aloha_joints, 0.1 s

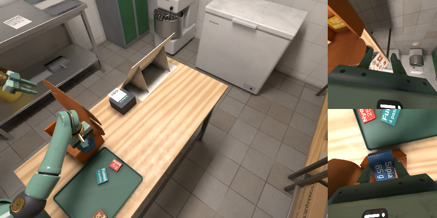R joints 117 26 -87 64 139 -126 -16, 656 -196 120, 0 0 -100, -99 -16 0, 57. L joints 122 55 -82 107 110 -88 59, 625 228 205, 58 -23 -78, 36 93 0, 50. Torso joints 165. Base. Camera 657 -716 911, 42 41 -81, 71 -71 0
[2.137, 0.962, -1.427, 1.862, 1.914, -1.538, 1.025, 0.45, 2.048, 0.446, -1.514, 1.109, 2.425, -2.193, -0.283, 0.52, 0.165, 0.000, 0.000, 0.000]

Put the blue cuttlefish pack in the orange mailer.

[2.136, 0.963, -1.427, 1.863, 1.914, -1.537, 1.024, 0.45, 2.053, 0.345, -1.524, 1.102, 2.430, -2.163, -0.206, 0.43, 0.165, 0.000, 0.000, 0.000]
